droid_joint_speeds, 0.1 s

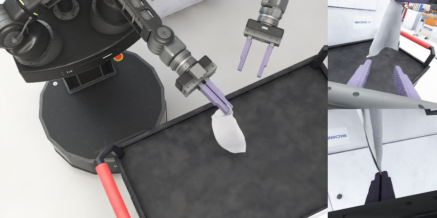R joints -99 86 -80 91 141 6 -75, 618 266 1193, 94 29 -14, -30 95 -1, 2. L joints 106 78 105 97 145 -65 -68, 494 419 1064, 63 -69 -35, -74 -67 -1, 49. Torso joints 587. Camera 1101 -72 2539, -38 13 -92, 42 91 -5

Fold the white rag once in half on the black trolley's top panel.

[0.00, 0.00, 0.00, 0.00, 0.00, 0.00, 0.00, 1.00, 0.00, 0.00, 0.00, 0.00, 0.00, 0.00, 0.00, 0.55, 0.000]
